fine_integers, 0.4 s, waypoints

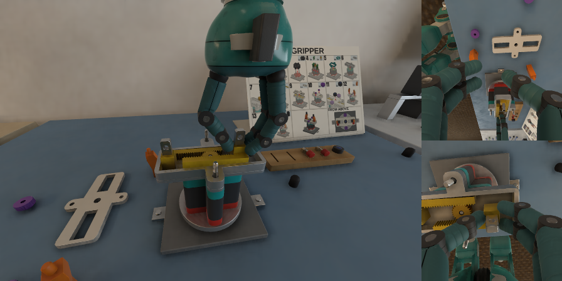R 370 -83 140, -2 0 -100, -5 -100 0, 12, tips 0 -15 145, 12 15 146, -12 14 146. L 339 252 223, 0 -31 -95, 100 -7 3, 23, tips 0 20 146, 12 -19 147, -12 -19 147. Base. Head -9 30. Camera 197 -14 249, 85 -14 -51, -16 -99 0
37048,-8254,13966,-31376,785,390,1235,0,-1505,14468,1152,1451,14646,-1151,1429,14640,33920,25155,22312,21251,19657,-3072,2269,0,2047,14572,1152,-1943,14662,-1152,-1921,14668,0,0,0,-1623,5320

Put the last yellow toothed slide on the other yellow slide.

37041,-8302,13293,-31515,791,416,0,0,-397,13978,1151,462,14264,-1151,434,14260,33912,25137,22317,21250,19657,-3072,2262,0,2041,14566,1152,-1954,14657,-1151,-1908,14661,1,4,3,-1600,5317
